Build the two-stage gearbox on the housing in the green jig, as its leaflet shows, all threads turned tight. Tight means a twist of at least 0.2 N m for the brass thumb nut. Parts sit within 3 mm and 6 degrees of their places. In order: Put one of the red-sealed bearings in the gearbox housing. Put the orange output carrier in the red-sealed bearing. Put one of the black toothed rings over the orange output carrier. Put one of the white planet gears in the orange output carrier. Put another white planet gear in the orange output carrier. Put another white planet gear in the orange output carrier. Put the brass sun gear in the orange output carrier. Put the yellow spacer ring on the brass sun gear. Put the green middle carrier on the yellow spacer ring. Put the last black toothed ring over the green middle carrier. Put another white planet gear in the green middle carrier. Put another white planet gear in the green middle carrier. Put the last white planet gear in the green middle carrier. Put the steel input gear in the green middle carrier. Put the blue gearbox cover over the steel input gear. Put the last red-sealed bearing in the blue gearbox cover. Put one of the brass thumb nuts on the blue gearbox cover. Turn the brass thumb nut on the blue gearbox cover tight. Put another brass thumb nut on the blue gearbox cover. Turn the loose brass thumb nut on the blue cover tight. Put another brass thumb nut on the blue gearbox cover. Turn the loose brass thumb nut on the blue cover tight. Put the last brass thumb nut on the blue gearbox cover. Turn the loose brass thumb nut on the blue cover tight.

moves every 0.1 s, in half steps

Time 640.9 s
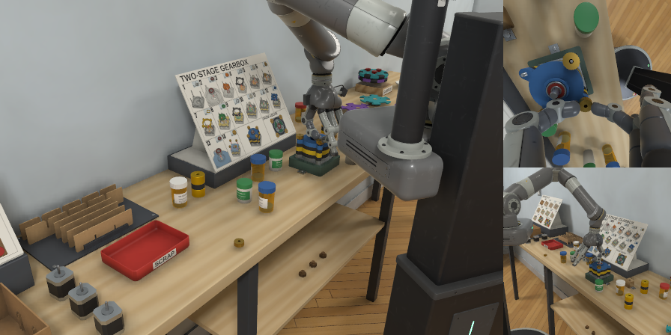C526 R558642574506599491552490415017t500476658i530604673m500516660r470595676e516520506

hold
R500502500500496500500t500504498i500502499m500494497
R500502500500494500500t500501499i500498501m500498499r500501500
R500502502500486500500t500499500i500497502m500501500
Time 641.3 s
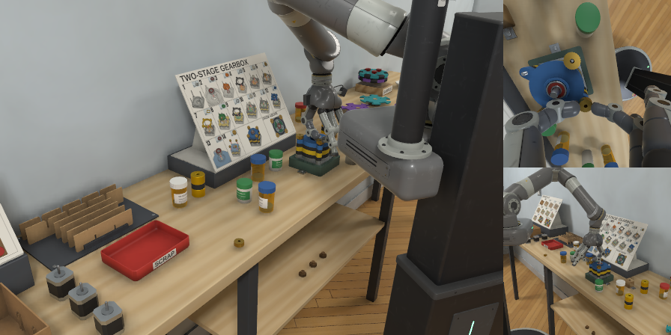C526 R558642574506599491555490417017t500476658i530606672m500517660r470595676e516520506

R500502502500472500500t500498500m500502500
R500502500500442500500t500496500m500504500
R502502500500414500500t500496500
R500500500500404500500t500498500i500501499m500503500r500502499
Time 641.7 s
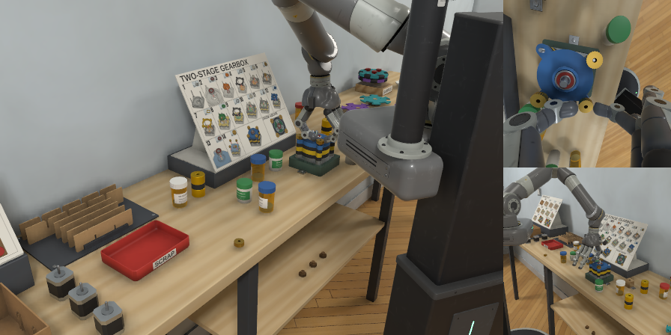C526 R558642574509599495588490454024t500473658i530605673m500520660r470596676e519514506

R500498500500404500500t500501500i500509494m500503500r500514492
R500498500500402500500t500502500i500515489r500517490
R500500502500402500500i500513491r500516490
R500500500500404500500r500515489e541454511
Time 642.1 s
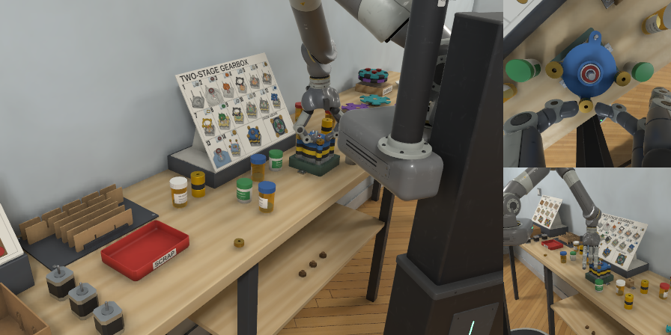C526 R558642574510599503596490527025t500474658i530616665m500523660r470613666e527503508

R500498500500404500500i500505496r500512491
R500498500500404500500i500506495
R500500502500408500500i500506494r500504496
R500500502500422500500i500505495r500502498
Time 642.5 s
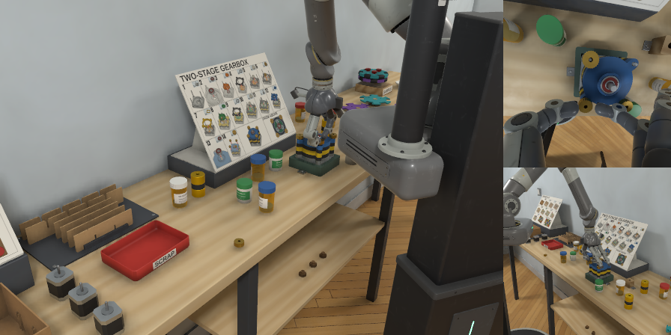C526 R558642575506599509553490584025t500475658i530621661m500523660r470623658e539493513

R500498500500442500500i500504496
R500498500500470500500t500501500i500503497
Ri500503497
hold
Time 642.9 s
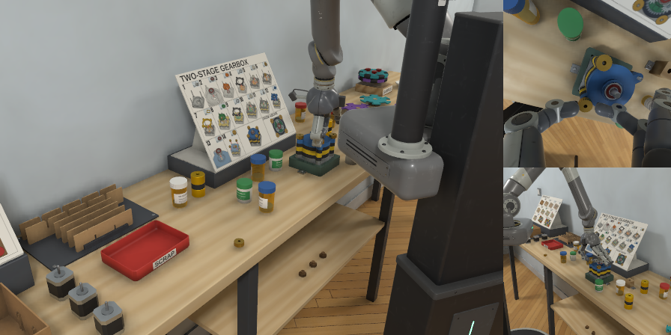C526 R558642575504599510536489593024t500475658i530618662m500523660r470625657e545490515

Ri500503497
Rt500500501i500507494m500495500
Ri500507494
Rm500495500
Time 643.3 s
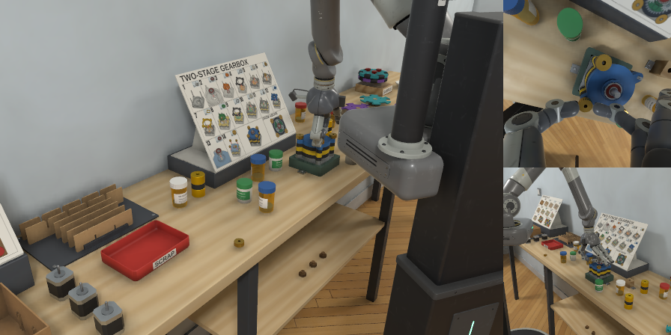C526 R558642575504599510536489593020t500475658i530623658m500519660r470625657e545490515

Rm500495500
Rm500495500
Rt500501499m500499499
Rt500503498i500499501m500497498r500498502
R500502498t500504498i500496503m500495497r500494505
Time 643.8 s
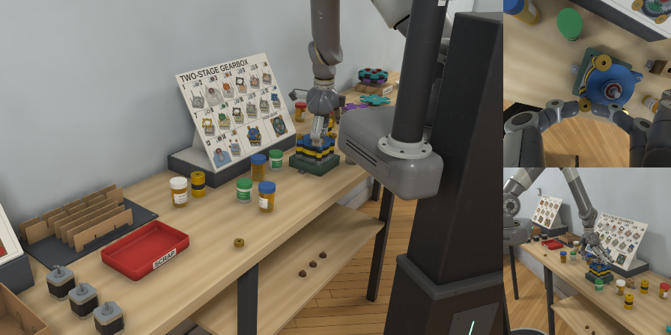C526 R558642575504599510536489593017t500476658i530624658m500516660r470624658e545490515

Ri500494505r500493506
R500500498500504500500i500494505r500492506
R500500498500514500500i500492506r500492506
R500502500500536500500r500492506
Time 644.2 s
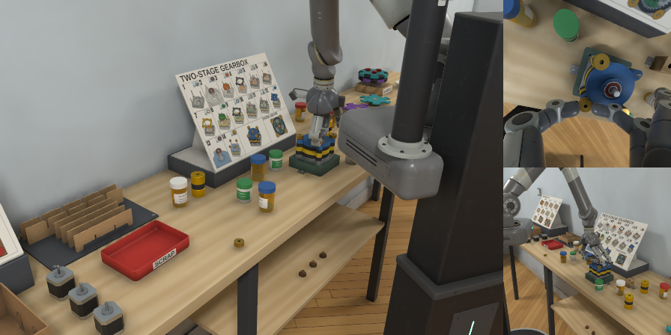C526 R558642575505599509544490589017t500476658i530615665m500517660r470614665e544490515

R502502500500558500500t500504499i500494504m500494497r500493505
R502502498500580500500i500493505m500493497r500492505
R502502498500600500500i500492505m500492496r500493504e429552468
R502502498500608500500t500505498i500492505m500491496r500493504
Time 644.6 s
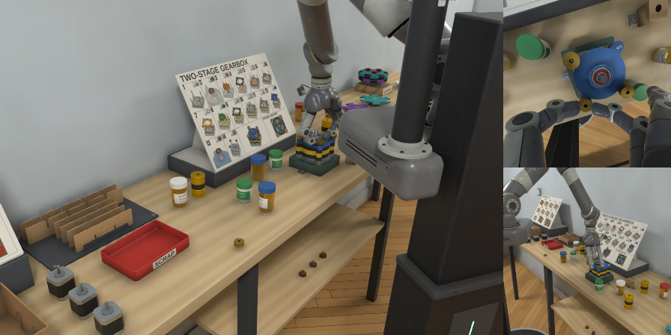C526 R558642574509599504590490543017t500477658i530607670m500517660r470605671e532498509

R500502500502610500500i500493504r500492504
R500502500502610500500i500493503r500493504
R500502500500610500500i500495503r500494503
R500502500500610500500i500495502r500496502
